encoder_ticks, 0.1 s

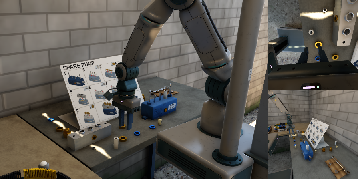R joints -77 29 -41 134 39 29 86, 330 235 84, 1 -1 -100, 99 15 1, 31. Torso joints 577. Base. Camera -478 844 587, 74 -59 -33, -61 -79 4
1170,2378,1582,3567,2488,2382,3030,31,577,0,0,2048

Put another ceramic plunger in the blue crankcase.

1140,2414,1602,3517,2503,2399,3080,31,577,0,0,2048
